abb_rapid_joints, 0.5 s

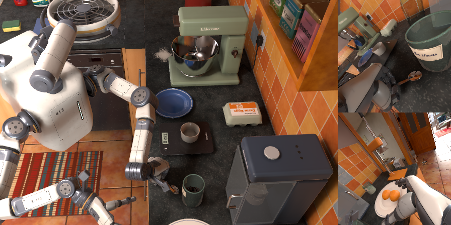R joints 60 54 -56 118 25 -54 132, 564 -111 152, 57 74 -37, 79 -61 -1, 96, tips 15 -12 123, 21 106 124, 4 106 125, -13 107 122, -28 104 102. L joints 102 4 -115 66 95 -109 153, 481 96 14, 0 3 -100, 12 -99 -3, 0, tips 18 -36 106, 19 -55 108, 5 -40 96, -12 -41 90, -21 -40 52. Torso joints 532. Camera 921 -368 1112, -44 50 -75, 75 66 1
T_ROB_R: MoveAbsJ [59.7,54.2,-55.7,117.7,24.5,-54.1,131.5], vmax, fine, tool0;
T_ROB_R: g_MoveTo 96.0;
T_ROB_R: Set_thumb [15.0,-12.0,123.1];
T_ROB_R: Set_index [21.1,105.7,124.2];
T_ROB_R: Set_middle [3.9,106.3,125.3];
T_ROB_R: Set_ring [-12.5,106.7,121.6];
T_ROB_R: Set_little [-28.1,104.4,102.2];
T_ROB_L: MoveAbsJ [102.3,3.8,-115.0,66.4,94.7,-108.6,153.4], vmax, fine, tool0;
T_ROB_L: g_MoveTo 0.0;
T_ROB_L: Set_thumb [17.6,-35.6,106.0];
T_ROB_L: Set_index [19.1,-55.4,108.3];
T_ROB_L: Set_middle [5.4,-39.6,96.1];
T_ROB_L: Set_ring [-11.5,-41.4,90.4];
T_ROB_L: Set_little [-21.5,-40.3,52.0];
Set_torso [532.2];

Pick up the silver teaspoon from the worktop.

T_ROB_R: Set_thumb [14.9,-12.0,123.1];
T_ROB_L: MoveAbsJ [105.6,6.1,-113.4,68.7,95.4,-111.3,152.3], vmax, fine, tool0;
T_ROB_L: Set_thumb [18.4,-41.7,102.8];
T_ROB_L: Set_index [19.7,-50.9,105.7];
T_ROB_L: Set_middle [5.4,-36.0,96.2];
T_ROB_L: Set_ring [-10.5,-37.7,90.4];
T_ROB_L: Set_little [-20.9,-40.3,52.7];
